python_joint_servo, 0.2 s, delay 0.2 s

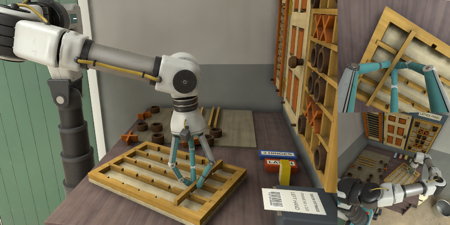R joints 88 68 -104 78 -87 69 37, 550 -459 41, 8 2 -100, -88 47 -6, 5, tips 0 -13 199, 5 5 198, -5 5 197. Torso joints 439. Base. Camera 600 -1120 458, -15 93 -32, 99 14 -4
arm.servo_j([1.537, 1.189, -1.822, 1.353, -1.517, 1.206, 0.649])
arm.gripper.move(0.005)
arm.move_thumb(0.000, -0.013, 0.199)
arm.move_index(0.005, 0.005, 0.198)
arm.move_middle(-0.005, 0.005, 0.197)
torso.move(0.439)
base.move(0.000, 0.000, 0.000)

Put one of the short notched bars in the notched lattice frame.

arm.servo_j([1.536, 1.188, -1.822, 1.353, -1.517, 1.204, 0.649])
arm.gripper.move(0.017)
arm.move_thumb(0.000, -0.016, 0.200)
arm.move_index(0.014, 0.008, 0.200)
arm.move_middle(-0.014, 0.008, 0.199)
